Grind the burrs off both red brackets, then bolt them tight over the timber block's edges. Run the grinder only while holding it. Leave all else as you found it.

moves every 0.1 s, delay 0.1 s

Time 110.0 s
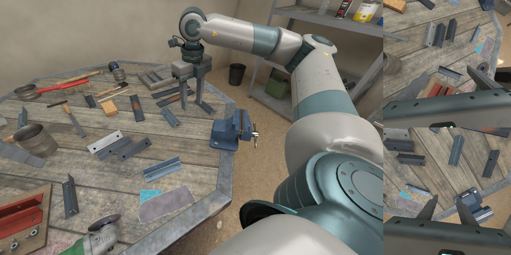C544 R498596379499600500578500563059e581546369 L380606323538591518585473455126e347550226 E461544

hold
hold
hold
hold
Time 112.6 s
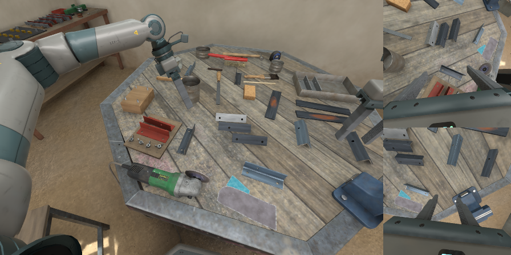C547 R613595327500600500598500481059e659545258 L489605386536592488531475408126e396548343 E511547

L432506541506465511500
L426507544508462511500
L424506546509460509500
L423507546510459508500e471494482
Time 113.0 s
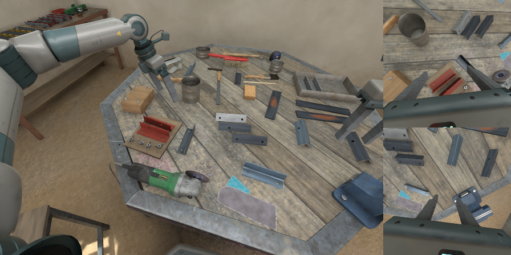C547 R613595327500600500598500481059e659545258 L467608400526596507567487427126e386546337 E511547

L423507546511460506500e474495483
L425508544512462504500
L431512540510469503500
L438518536508476502500
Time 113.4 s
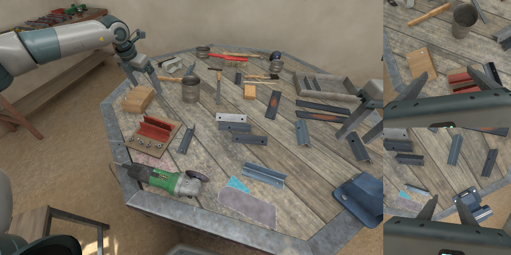C547 R613594327500600500598500481059e659545258 L442610414513595527592498461126e377545331 E511547

L447525530505486501500
L455529525503493501500
L466526518502497500500
L475521513
